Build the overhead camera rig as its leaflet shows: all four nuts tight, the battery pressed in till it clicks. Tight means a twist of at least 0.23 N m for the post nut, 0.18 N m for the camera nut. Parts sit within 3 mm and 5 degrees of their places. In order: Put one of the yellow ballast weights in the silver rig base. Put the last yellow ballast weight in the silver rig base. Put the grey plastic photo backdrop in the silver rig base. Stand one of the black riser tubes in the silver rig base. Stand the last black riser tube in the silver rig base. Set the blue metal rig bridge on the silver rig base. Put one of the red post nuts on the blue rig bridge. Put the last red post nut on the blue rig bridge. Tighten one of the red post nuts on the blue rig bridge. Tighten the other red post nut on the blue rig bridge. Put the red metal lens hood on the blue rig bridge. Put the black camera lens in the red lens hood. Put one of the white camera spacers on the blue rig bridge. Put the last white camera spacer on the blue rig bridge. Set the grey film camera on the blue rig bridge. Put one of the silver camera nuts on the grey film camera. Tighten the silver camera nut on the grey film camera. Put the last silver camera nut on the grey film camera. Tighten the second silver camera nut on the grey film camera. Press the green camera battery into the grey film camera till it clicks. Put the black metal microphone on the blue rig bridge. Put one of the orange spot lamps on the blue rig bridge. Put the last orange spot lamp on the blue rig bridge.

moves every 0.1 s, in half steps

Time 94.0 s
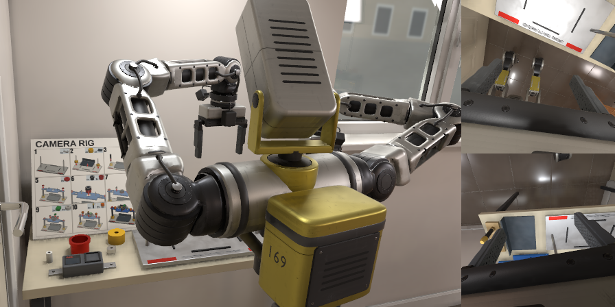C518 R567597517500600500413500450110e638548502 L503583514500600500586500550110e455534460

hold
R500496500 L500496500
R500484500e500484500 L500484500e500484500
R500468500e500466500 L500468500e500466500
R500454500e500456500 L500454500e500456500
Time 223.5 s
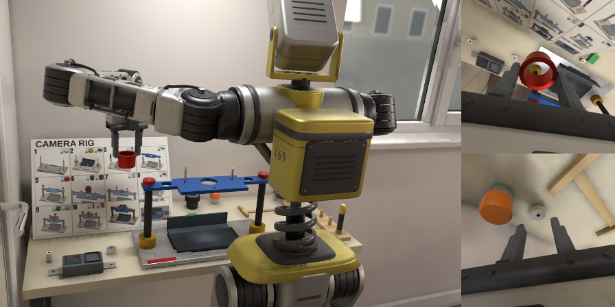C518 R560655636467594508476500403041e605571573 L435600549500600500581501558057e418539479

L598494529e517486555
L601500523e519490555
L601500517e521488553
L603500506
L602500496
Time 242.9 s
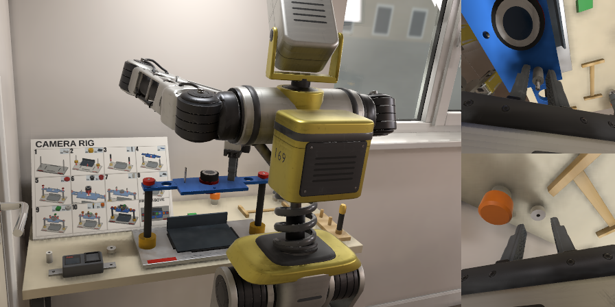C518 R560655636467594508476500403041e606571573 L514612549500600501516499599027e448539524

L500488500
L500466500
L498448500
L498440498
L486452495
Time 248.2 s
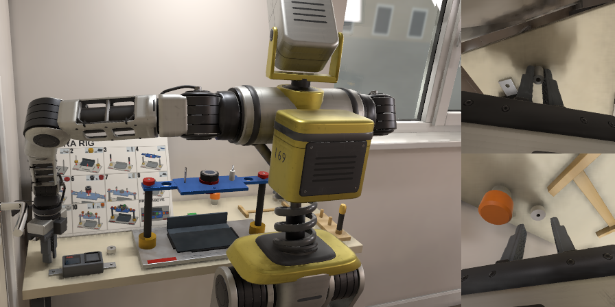C518 R560655636467594508476500403041e605571573 L395662503500600500516500599015e417555458

L502476504
L505452510
L512438527
L521432547
L525426559
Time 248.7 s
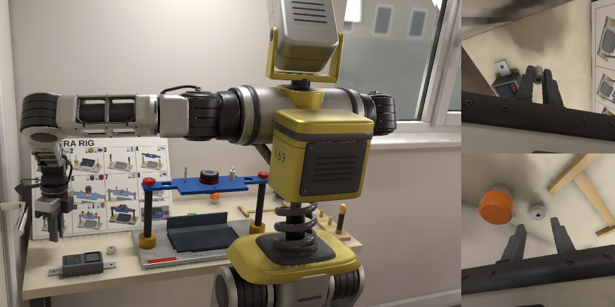C518 R560655636467594508476500403041e606571573 L398648510499600500516500599015e417551454

L525422561
L527422563
L529424562
L539424558e497480526
L549428551e497480522
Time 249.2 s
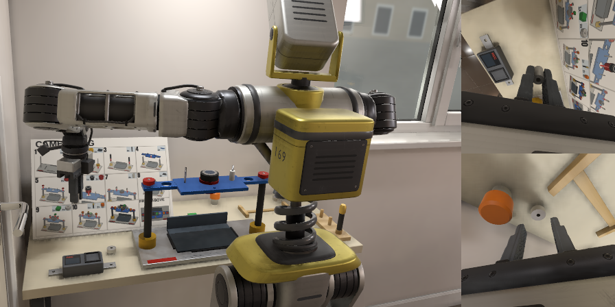C518 R559655636467594508476500403041e605570572 L407626527499600500516500599014e416547459

Re502500500 L562436541e499482520
L576444530
L587450519
L595460511
L597464507
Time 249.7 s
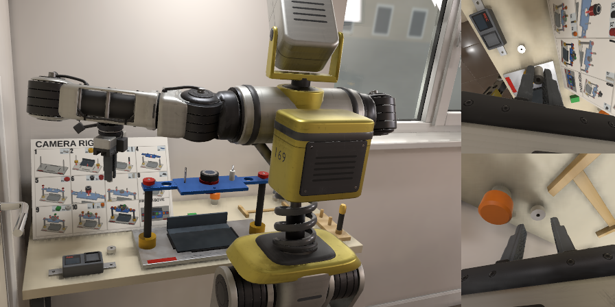C518 R560655635467594508476500403041e605571573 L430612533499600500516500599014e416544463

L597466507
L596466505e504480536
L596466505
L598466505
L598466505
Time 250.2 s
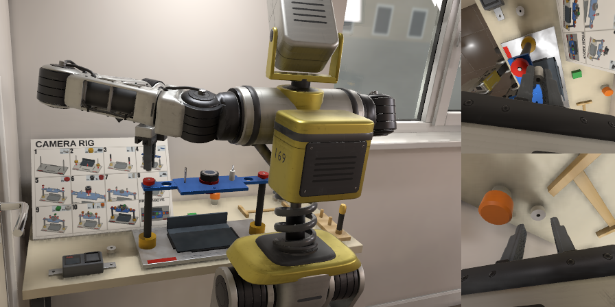C518 R560655636467594508476500403041e606571573 L457602535499600500516500599014e417539474

L596466505
L592468505
L574474504
L552482501e518478539
L528490500
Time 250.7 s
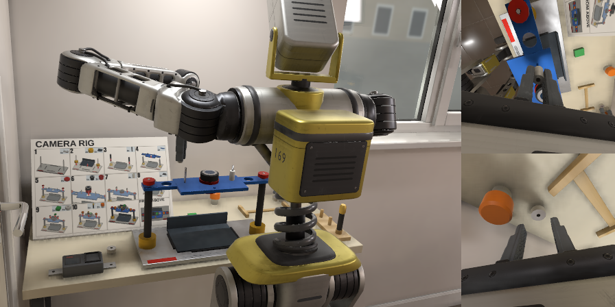C518 R560655636467594508476500403041e606571573 L477595536499600500516500599014e422533489

hold
hold
hold
hold
L510510499
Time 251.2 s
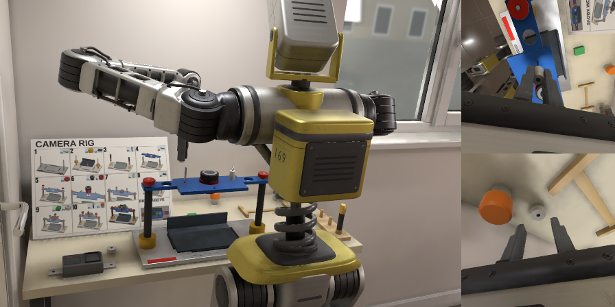C518 R560655636467594508476500403041e606571573 L477595536500600500516500599014e422532490

L520518499
L516520499
L506520500
L500522500
L500524500
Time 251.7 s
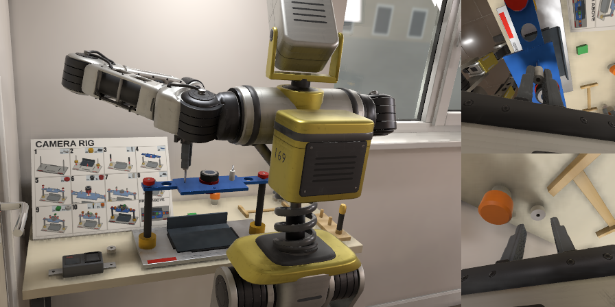C518 R560655635467594508476500403041e606571573 L480601536500600500516500599014e423535493

L500528500
L500532500
L500542500
L498544502
L500524500
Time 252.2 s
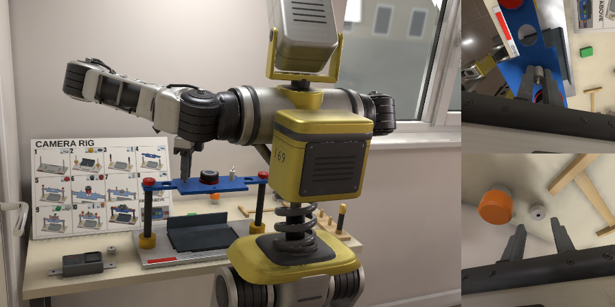C518 R559655636467594508476500403041e605571573 L480610536500600500516500599014e423539494

L500516500
hold
hold
L500504500500500500514
L500504500500500500512
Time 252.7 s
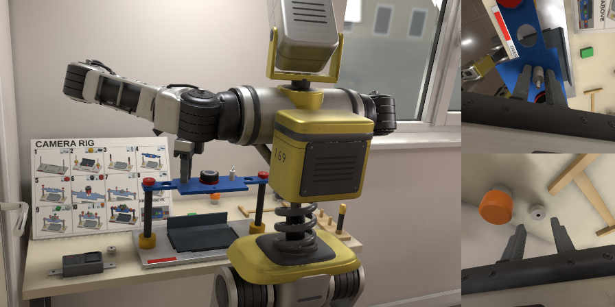C518 R560655636467594508476500403041e606571573 L480611536500600500516500599028e423540495

hold
hold
L500494500
L500476500
L498458500
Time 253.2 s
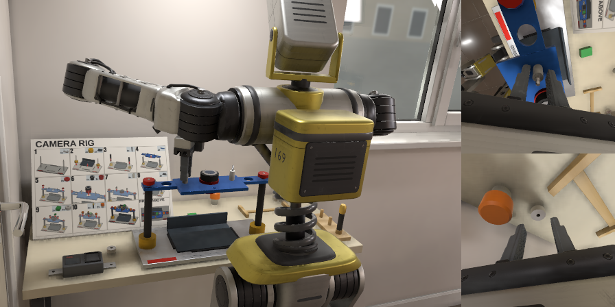C518 R560655636467594508476500403041e606571573 L480608536500600500516500599026e423539494

L498446500
L496444496500498500503e499468486
L481460487500496500500
L463480476500494500506
L440492461500490500500
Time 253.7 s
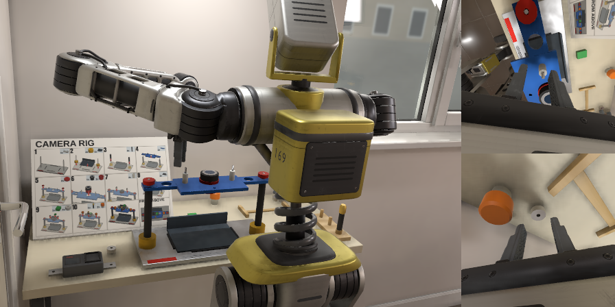C518 R560655636467594508476500403041e606571573 L476598533500600500513500599035e421534487

L423498448498488500505
L415500443498486500500
L413502443500484500505
L413504445500484500500
L415506445500486502506
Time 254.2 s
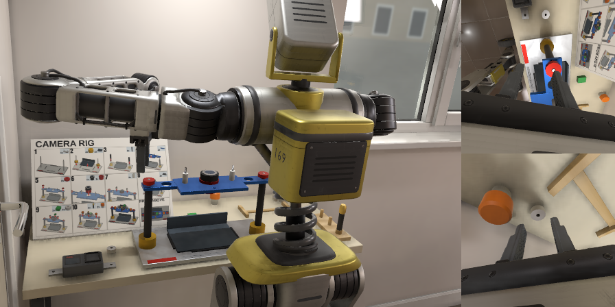C518 R560655636467594508476500403041e606571573 L451598516500600500498500600051e417542455

L417520446498484502500
L421538450498484500506
L434560458500484500500
L446578465500482502505
L461590474500484502500
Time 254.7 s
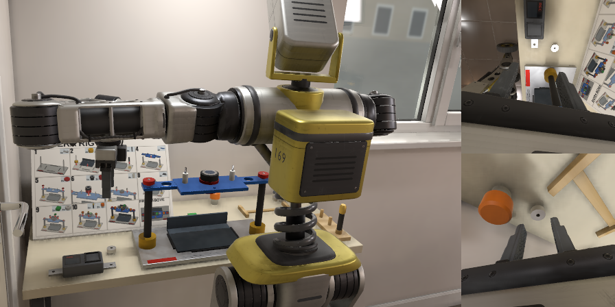C518 R560655635467594508476500403041e606571573 L432613504500600500482500598062e423549434

L469596480500486500505e507506490
L471598482500484500500e500506502
L473596483500484500505
L475596481500486500500
L475592483500486502500
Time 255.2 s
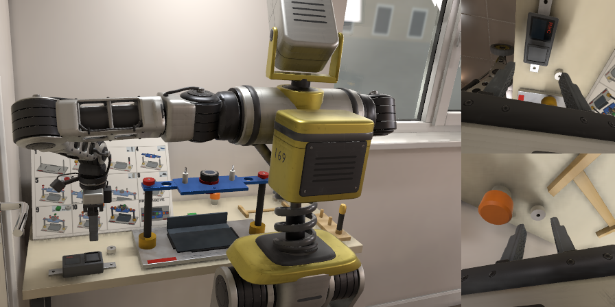C518 R560655636467594508476500403041e606571573 L425641499500600500469501595072e422550436

L479574487500488502500
L485552491502492500500
L492526494
L498508498500500500505
hold
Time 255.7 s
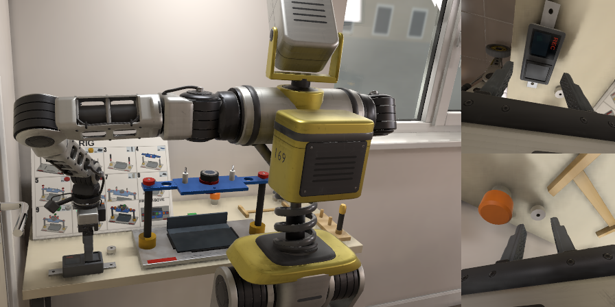C518 R560655636467594508476500403041e606571573 L422650497500600500464500593077e420550441

L500500500500500500497
hold
hold
L502516500
L502532502
L500542502
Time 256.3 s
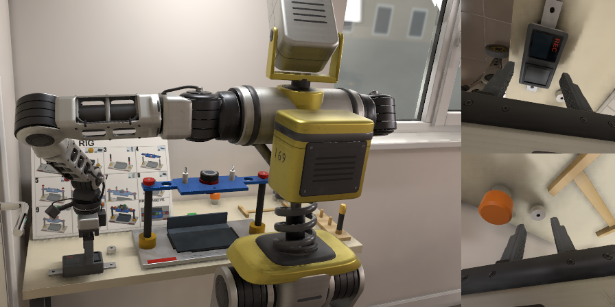C518 R560655636467594508476500403041e606571573 L422655497500600500464500593074e419550444

L500544500e496514528
L502536500e499516520
L500522500
L500510500
L500504500
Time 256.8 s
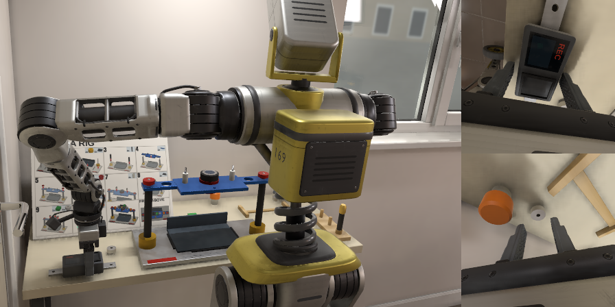C518 R560655636467594508476500403041e605571573 L422662498500600500464500593074e418553449

hold
hold
L500500500500500502476
hold
hold
L500500500500500500500
hold
L500500500500500500490
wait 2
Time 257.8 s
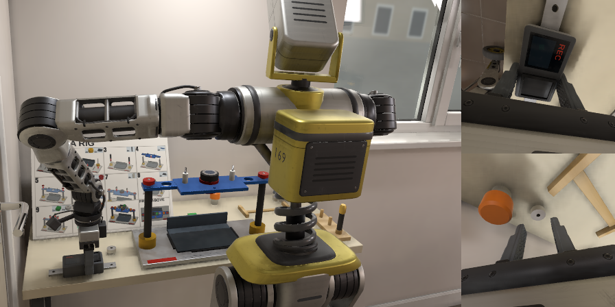C518 R560655636467594508476500403041e605571573 L422662497500600500464500593058e418553449

L502472502
L506442504
L519418511
L529402514
L533394518
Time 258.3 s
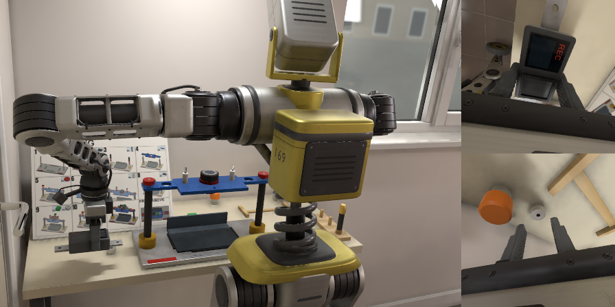C518 R559655636467594508476500403041e605571573 L426645499500600500464500593058e420549440

L535394518
L535396518
L533396518
L533396518
L537396518
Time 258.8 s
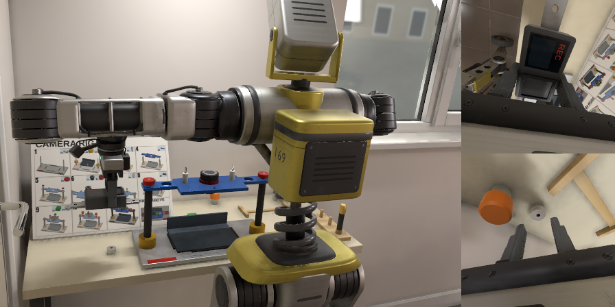C518 R560655636467594508476500403041e605571573 L436614505500600500464500593058e422547434

L545402524
L558412531
L574434538
L586454543
Re500502500 L593474547e482478613
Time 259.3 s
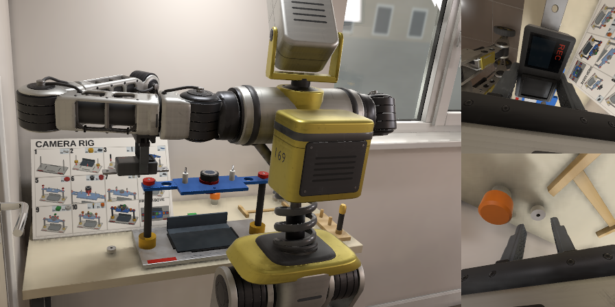C518 R559655636467594508476500403041e605571573 L456595514500600500464500593058e417545450

L597490551e493472625
L599498551
L601500549
L599498551
L599498551
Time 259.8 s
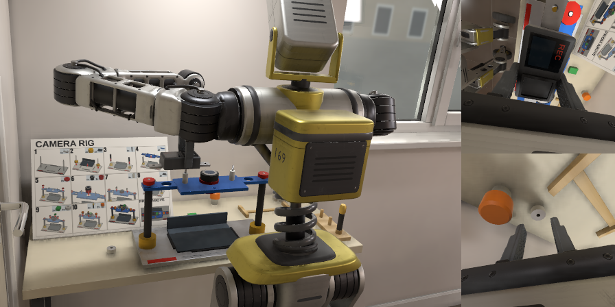C518 R560655636467594508476500403041e606571573 L482595528499600500464500593058e420540487

L599498551e561484621
L597500549e564486607
L578500540e558492581
L556498529e545496554
L529498516e523500527
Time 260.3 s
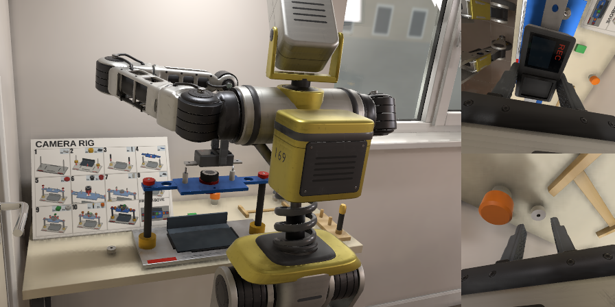C518 R560655636467594508476500403041e606571573 L503595539499600500464500593058e435537513

Le508498508
hold
L500498500
L498498504
L489502517
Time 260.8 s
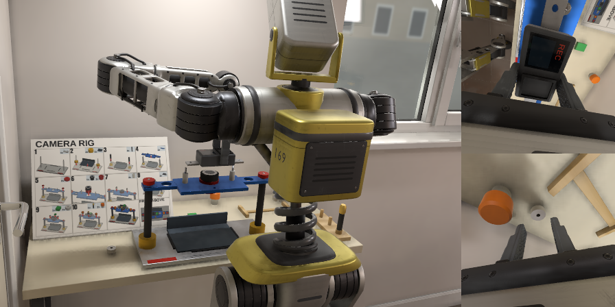C518 R560655636467594508476500403041e606571573 L503595540500600500464500593058e436537513

L479506525502500500500
L483510521
L491514511
L498516504
L500516502
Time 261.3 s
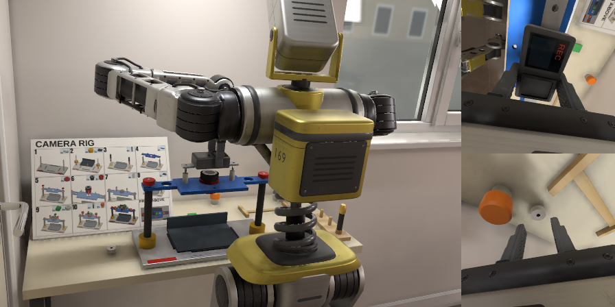C518 R560655636467594508476500403041e606571573 L500599544500600501464499593058e435540512

L500514500
L500514500
L500514500
L500514500
L500508500
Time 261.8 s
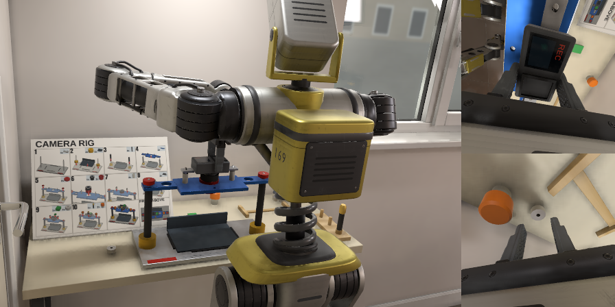C518 R560655635467594508476500403041e606571573 L500602544500600501464499593058e435542513

L500508500500500498500
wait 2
L500504500
L500500502
hold
L502500500
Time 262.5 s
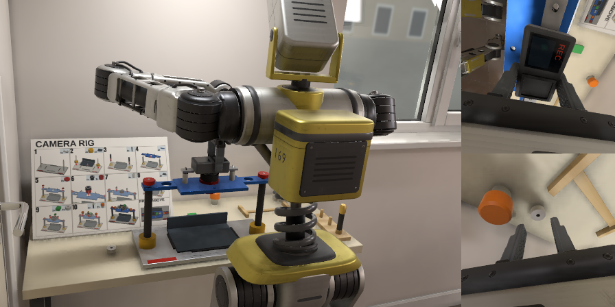C518 R560655635467594508476500403041e606571573 L500602544500600501464499593058e435542513

L502500498502502500500
L502500496
L498500498
L496500500
L498500502500498498500
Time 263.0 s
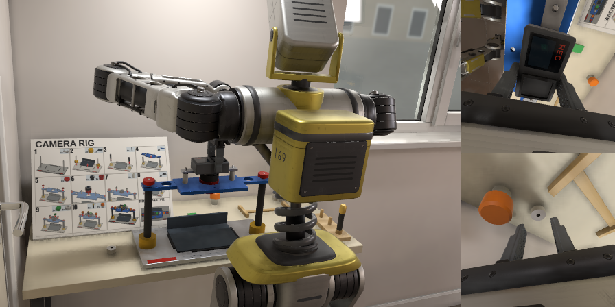C518 R560655636467594508476500403041e606571573 L500602543501600501465499594058e434542512

L500498504
hold
L502498500
hold
L500502500
